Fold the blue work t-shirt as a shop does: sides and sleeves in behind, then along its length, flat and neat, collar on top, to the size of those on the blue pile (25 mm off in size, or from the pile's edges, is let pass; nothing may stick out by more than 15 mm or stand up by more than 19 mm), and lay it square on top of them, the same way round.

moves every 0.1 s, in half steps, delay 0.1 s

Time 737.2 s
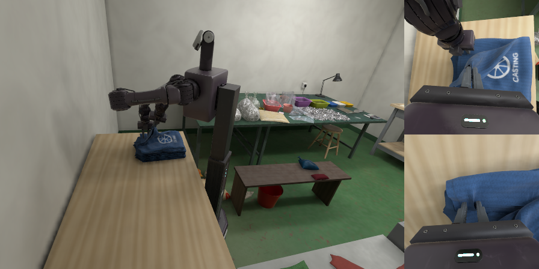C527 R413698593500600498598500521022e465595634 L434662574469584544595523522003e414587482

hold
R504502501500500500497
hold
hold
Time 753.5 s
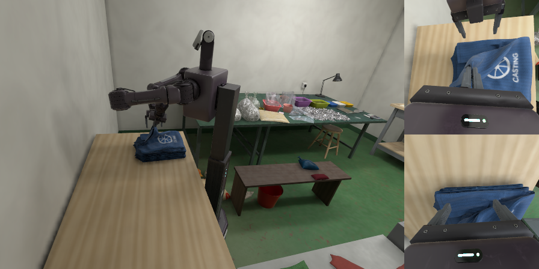C527 R425680611505599485594500534105e480584657 L434662575469584544595523522003e414586482

R484472541499502499503
R485476539499502499500
R487480535
R490486527499502501500
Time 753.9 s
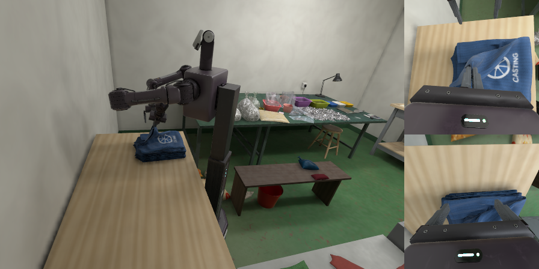C527 R421675620506599484595500532108e481580659 L434662575469584544595523522003e414586482

R494490520
R498494510500500500500
hold
R501500499
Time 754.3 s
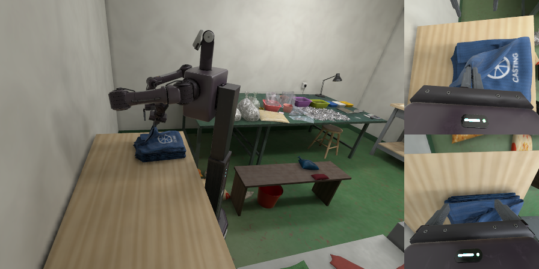C527 R420674623505599484595500532108e481580659 L434662575469584544595523522003e414586482

hold
hold
L500498500
L499498501
L494498506499500499500
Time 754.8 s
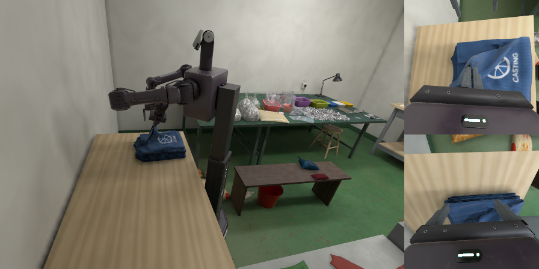C527 R420674623505599484595500532108e481580659 L433662575469584544595523522003e414586482

L491498508497500497500
L487498512494500497500
L484498515494500497500
L478500518493500496500
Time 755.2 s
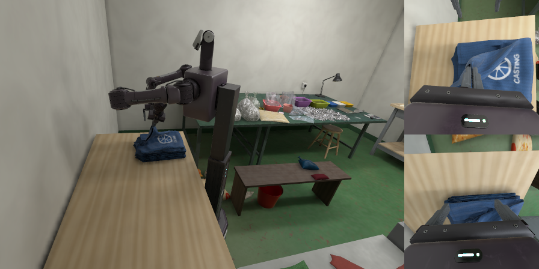C527 R420674622505599484595500532108e481580659 L431662577471586542595521522003e413585485

L477500519492500494500e492488524
L474502522493500493500e497490525
L473506524492500494500e495496527
L468510525490500493500e495498530
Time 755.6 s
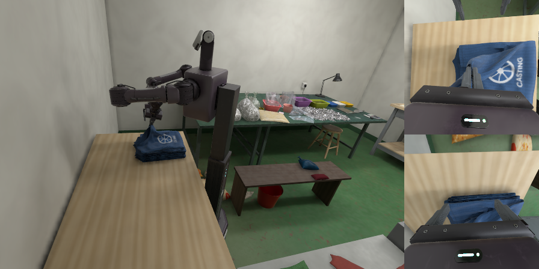C527 R420674623505599484595500532108e481580659 L425663582475590537596518521003e412584491

L468514525490500493500
L468518528489500491500
L468520528489500491500
L468524525489500491500
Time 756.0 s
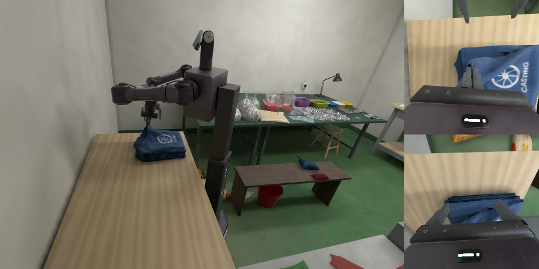C527 R420674623505599484595500532108e481580659 L417666588481594529597513519003e411584499

L470528523489500491500
L471532522490500493500
L474534519490500493500
L478536518489500491500
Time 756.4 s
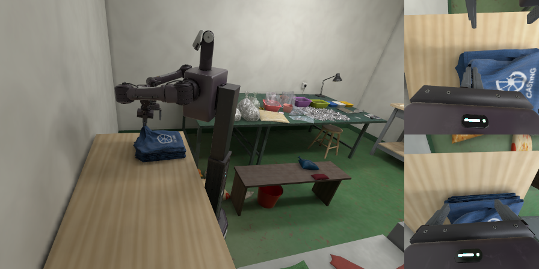C527 R420674623505599484595500532108e481580659 L410673593488597521598508518003e412587509

L480536517490500493500
L483536514490500493500
L486536508492498494500
L490534507492500494500
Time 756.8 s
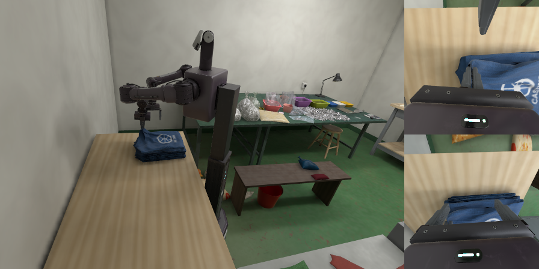C527 R420674623505599484595500532108e481580659 L406682597494599513598503518003e415590519

L491532505492500494500
L494528503493500496500
L496524501494500497500
L499518501497500497500
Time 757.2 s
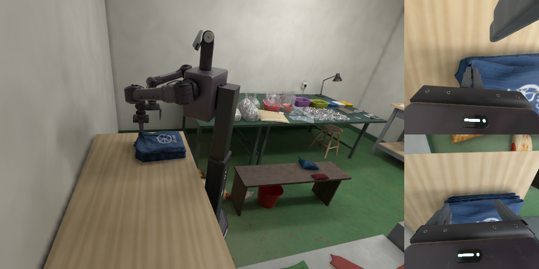C527 R420674623505599484595500532108e481580659 L404689598498600507598500517003e418593526

L500514500497500497500
L500510497
L500506497
L500502497500500500500
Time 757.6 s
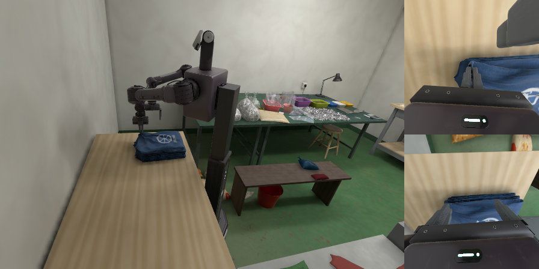C527 R420674623505599484595500532108e481580659 L403692599500600505598499518003e419594529

hold
hold
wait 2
L500496494
hold
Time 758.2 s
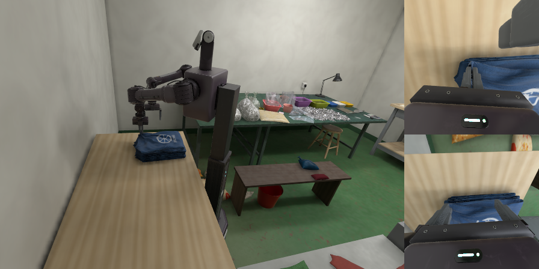C527 R420674623505599484595500532108e481580659 L403692599500600505598499518003e419594529

L501498496
hold
hold
L501500499499500499500
L504510504496500496500
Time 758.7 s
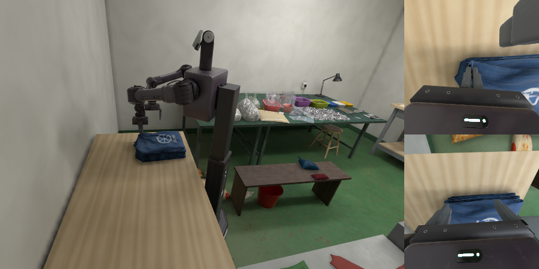C527 R420674623505599484595500532108e481580659 L403692599500600505598499518003e420594529

L507520507492500494500
L507522504
L506518500
L503510497
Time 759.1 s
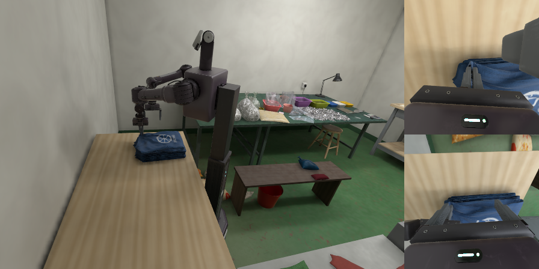C527 R420674623505599484595500532108e481580659 L404696600503600500598497518003e424597535

L501502496500500500511
L497502494
L494502494500500500521
L492502494
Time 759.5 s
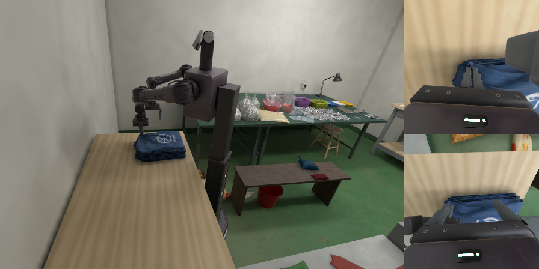C527 R420674623505599484595500532108e481580659 L403697600504600500598496518003e424597536

L490500493501500501531
L490500493
L490498493500500500515
L492498494
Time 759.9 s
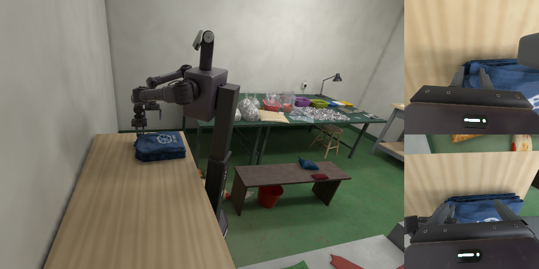C527 R420674623505599484595500532108e481580659 L400697600503600501598497518041e424597536

L493498496500500500508
L492498494
L494498494
L497490494
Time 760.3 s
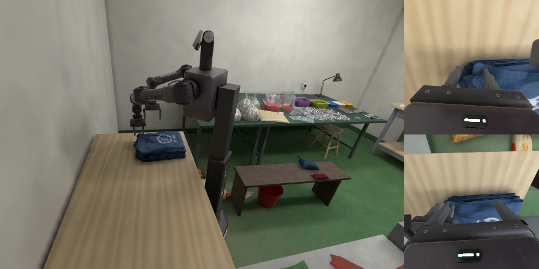C527 R420674623505599484595500532108e481580659 L398697599504600501598496518051e425597537

L500478494
L501470496e494480497
L503464497
L503454497
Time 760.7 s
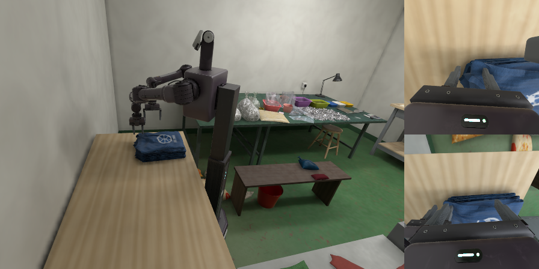C527 R420674623505599484595500532108e481580659 L398693599503600501598497518051e423593536

L506446494500498500511
L517444483503496503500e475468463
L530446471504496504521e468460447
R504496493 L546452456504494504500e469458439
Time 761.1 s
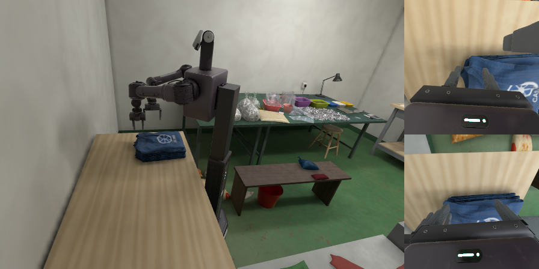C527 R420674623505598484595500532108e481580659 L400681597502600502598498520052e417585527

R506492489503500500500 L559458446503494503524e474460439
R507490487504500501500 L565466443503494503500e481474435
R509488483504500501500 L563470447504494501506e485486445
R512488483504500501500e494492497 L560476450503496500500
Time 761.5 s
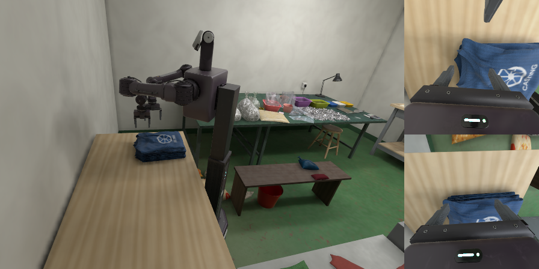C527 R421672621505599486595500531108e482579659 L412673586498600505597501524088e412579512

R512488480506500503500e493482496 L559478452500496500507e494488465
R512486480506500503500e496486496 L559478452499496499500e496476470
R515488480507500502500e492484491 L559482449499496499507e498466472
R513486482507500502500e492482491 L560482450500496500500e498474472
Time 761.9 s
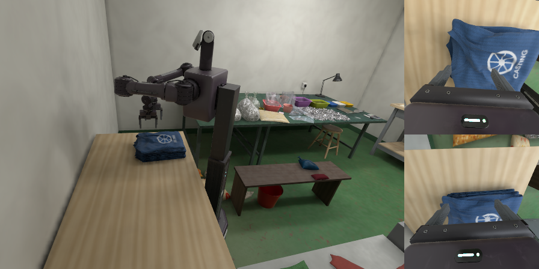C527 R423670617503599489595500531108e481575659 L425668576498600505596500528101e411574504

R512484480504500501500 L560484450500496500505e499486473
R512488480504500501500 L558490450e500488477
R509488483504500501500e490486490 L550492457499498499503e500478483
R509490486504500501500 L540496467499498499500e500484489
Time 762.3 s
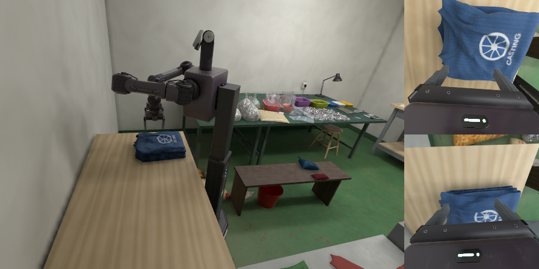C527 R425667613502600493595500531108e480572658 L437665565498600505595501530110e411570499

R506492492 L530498477500498500500e501494496
L517500486
hold
hold
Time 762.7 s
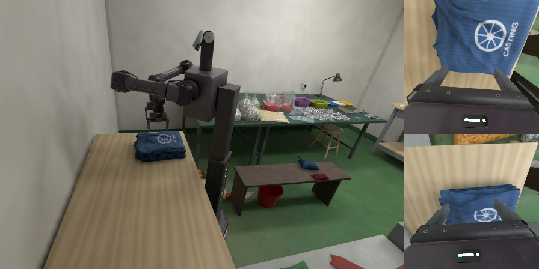C527 R426666611501600495595500531108e480572658 L442665561498600505595500531110e411569498

hold
hold
hold
R503498497 L503500500
R501498496 L504500501
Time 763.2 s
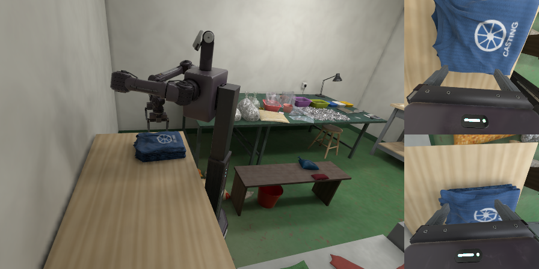C527 R426666611501600495595500531108e480572658 L442665561498600505595500531110e411569498

hold
hold
hold
R509504495 L506506497500500500496
R513512488500500500492 L510514493500500500490
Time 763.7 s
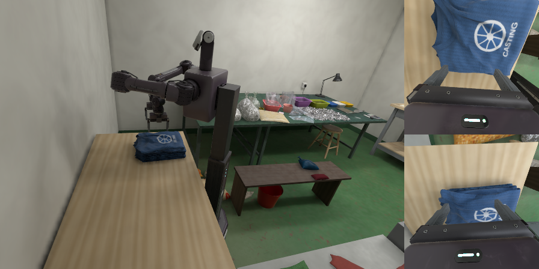C527 R426667611501600495595500531108e480572657 L443666561498600505595500531110e411569498

R517522483 L514524489
R520528481500500500483 L516532488500500500486
R520534478 L519538488
R520538478500500500482 L519540488500500500491
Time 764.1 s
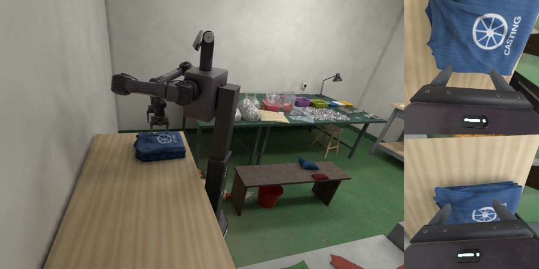C527 R430673607502600495595500531091e479576657 L446672559498600505595500531091e411574499

R520540481 L517542489
R519540485500500500492 L516542490500500500492
R516542488 L514544492e500522508
R513542490501500501496 L511544495500500500496
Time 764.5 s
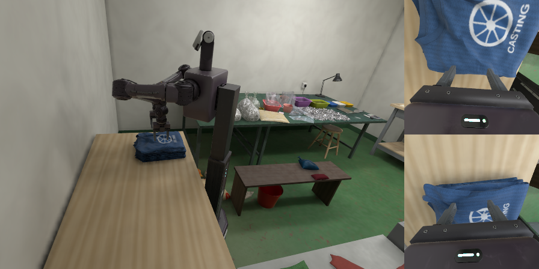C527 R434682603502600495595500531074e478581656 L449682557498600505595500531074e411580501

R511544492 L510544496
R510544496 L509544495
R506540497 L507542496
R506536497 L506538497
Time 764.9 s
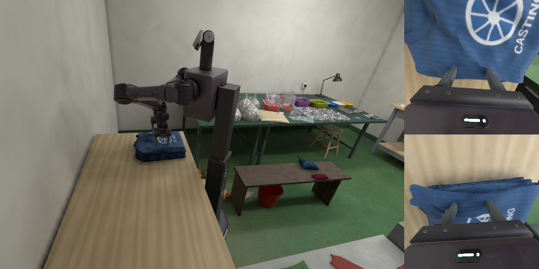C527 R435692602502600495595500531070e477586654 L450692556499600505595500531070e412587502

R506528497 L504528499
R503520500e493504493 L503518500
R501510501e494500494 L501510499
R500502506 L503504497
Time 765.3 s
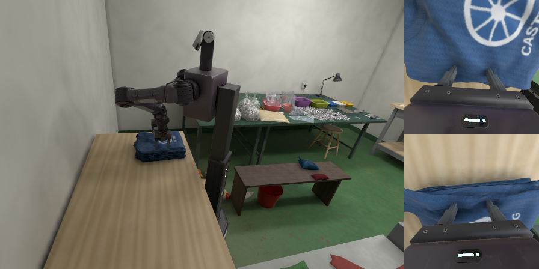C527 R436697602501600495595500531070e476588653 L451697556498600505595500531070e412590502

R500500508 L504502496
R498502513 L504502493
R497500514 L504500493500500500500
R497500514 L504500493
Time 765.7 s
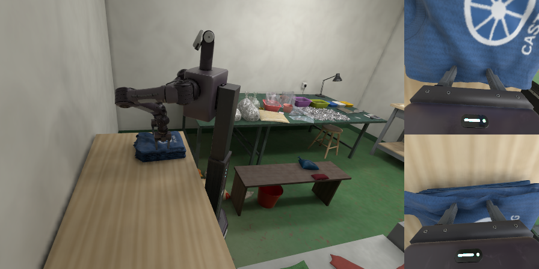C527 R435697604501600495595500531070e477588654 L451697556498600505595500531070e412590502

R495500515 L504502493
R495500515 L504502490
R498500513
R500500511 L504500493
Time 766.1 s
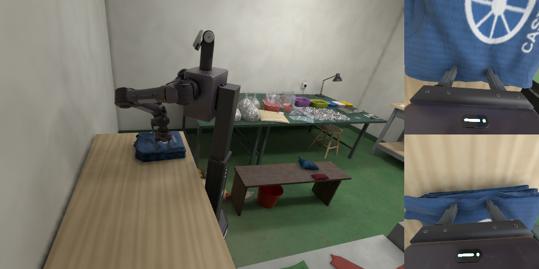C527 R434697607501600495595500531070e478588654 L451697555498600505595500531070e412590501

R500500508 L503500494
R500498506 L503500494
R500492503 L501494496
R501484501 L501484496
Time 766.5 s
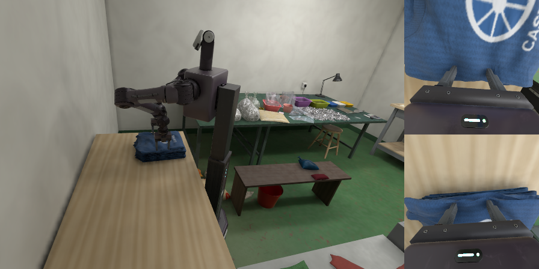C527 R434696608501600495595500531070e478587655 L451696554498600505595500531070e412589500

R500474500 L501474499e497482500
R501466499500500500510 L501466499500500500510e499476501
R500462497 L499462499e496470496
R496460496500500500524 L496460499500500500524e497472491
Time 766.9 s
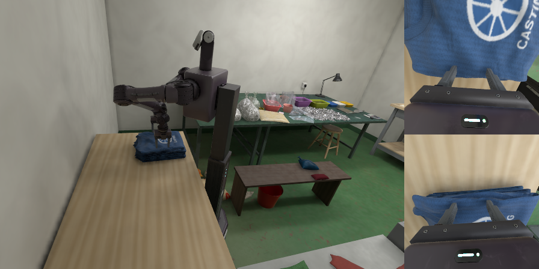C527 R433690608501600495595500531070e479584656 L451690554499600505595500531070e411584500

R492458494 L492460500
R487460490500500500528 L484460501500500500520
R486464488 L482464501
R485468490500500500505 L482468501500500500505
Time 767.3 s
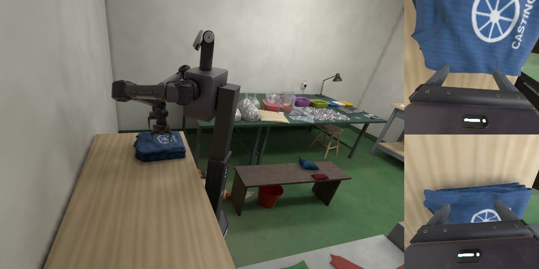C527 R430681607501600495595500531105e478580656 L448681554499600505595500531105e411579496

R489476491 L484476501
R492482491 L490484501
R496490496 L493492501
hold
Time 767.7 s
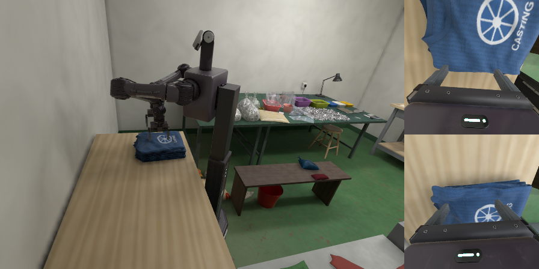C527 R428677605501600495595500531110e477578654 L445677554499600505595500531110e411576494

hold
hold
L504498499
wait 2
R501500501
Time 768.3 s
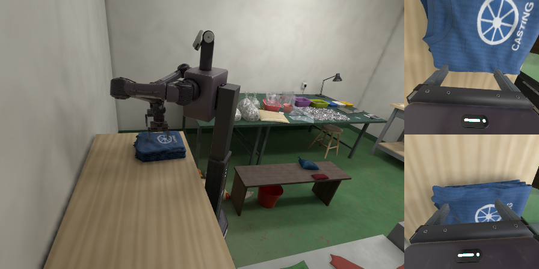C527 R428677605501600495595500531110e477578654 L445677554499600505595500531110e411576494

hold
hold
hold
R494500497500500500494 L493502496500500500494
R483500494500500500481 L483502491500500500481
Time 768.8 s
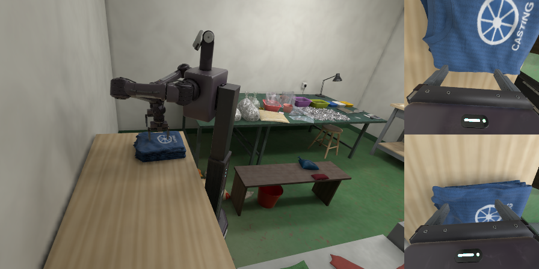C527 R428678605501600495595500531110e476578654 L445677554499600505595500531110e411576494

R472504491 L473506487
R463508491503500500465 L466510485499500501467
R461514491 L464514482497500500500
R461518491501500501463 L462516481497500500479
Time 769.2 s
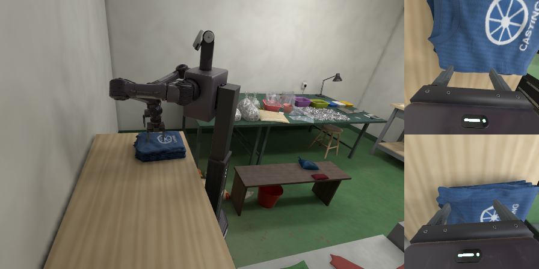C527 R421679604502600496595500531089e471580648 L438679552498600504595500531075e412576488

R463520491503500503500 L466520482e502502482
R468522492503500503475e471510458 L471522484499500499481e500504489
R472524494501500501500 L473524487
R476524495501500501490 L479526490497500500491
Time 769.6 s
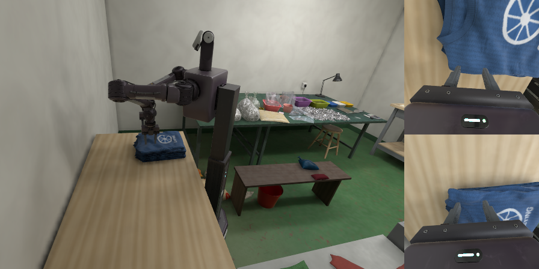C527 R412684602501600498595500531042e466582640 L430684548500600503595500531042e412577485

R483530497 L483530491
R486534497501500501495 L485532493500500500495
R489534497 L489534494
R493532498 L493534496
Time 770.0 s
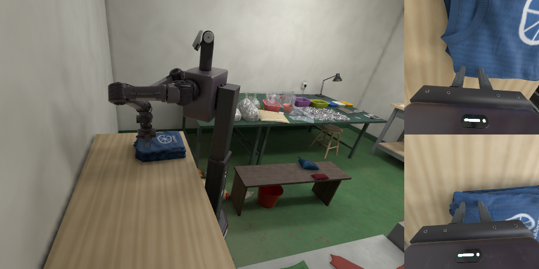C527 R408691601501600499595500531030e464587635 L426691546500600502595500531030e413581484

R496526501 L497528497
R500520500500500500497 L499518499
R503510500500500500496 L503510500499500501497
R503502497 Le497498508
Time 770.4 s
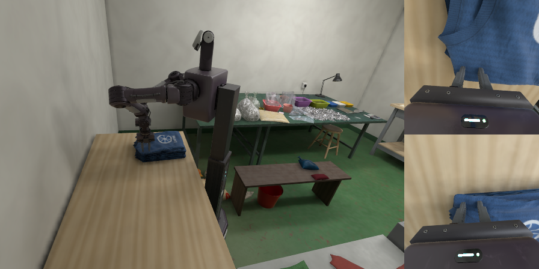C527 R406697601501600499595500531026e463590632 L425697545500600502595499531027e413584485

R504500496 L501500499
R506500492 L503500497
R507500490
R506500489500500500503 L504500496
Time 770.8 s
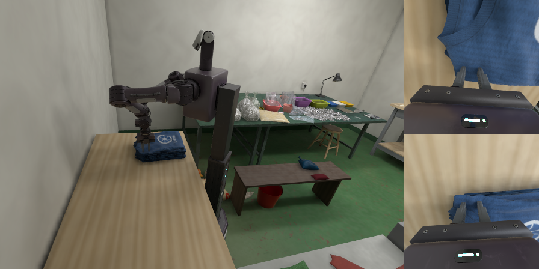C527 R407697600501600499595500531026e463590632 L425697545499600501595500531027e413583486

R506500489
R506500489 L503500494
R507500490
R507500493499500501497 L504500496
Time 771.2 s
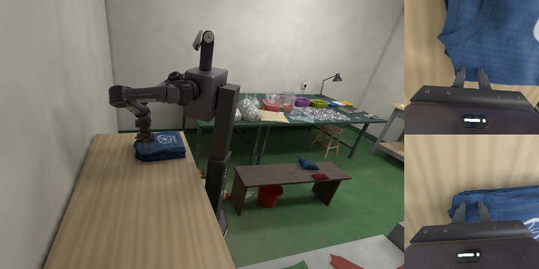C527 R407697597501600499595500531029e463590631 L425697544499600502595500531027e413583485

R504500496
R504500499 L503498497
R504492499500500500509 L503492497
R504482499500500500503 L504482499500500500503
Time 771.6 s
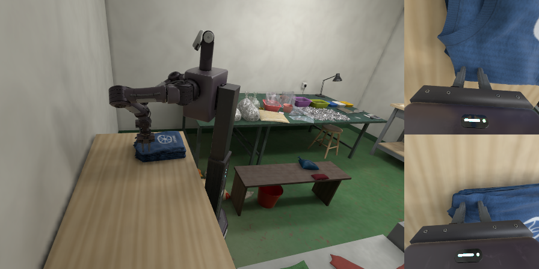C527 R408697597500600498595500531026e463590632 L425697544499600501595500531027e413583484

R504472501 L506472500
R506464503500500500520 L506464503500500500519
R508460503 L507460504
R511458503500500500523 L511458506500500500524e499474501
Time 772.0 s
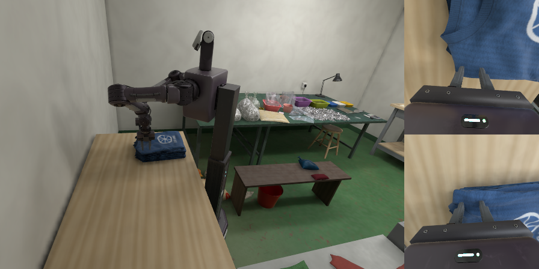C527 R408691596500600499595500532046e463586634 L426691544500600502595500531046e413579482

R516458502 L513458510
R523460500500500500526 L515460516500500500526
R527460499 L521460522
R533462499499500499522 L524462524500500500522
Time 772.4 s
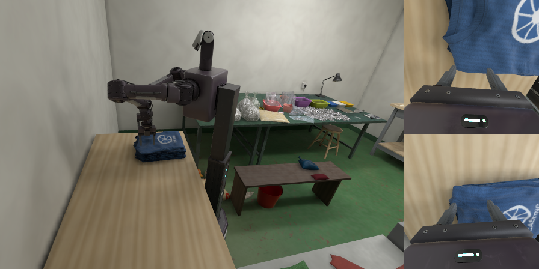C527 R412682596500600499595500532086e466581639 L428682547500600502595500531086e413575484

R535466499 L525468526
R534472501500500500510 L525472526500500500510
R527478499e507484513 L521478522
R521486499 L515486516
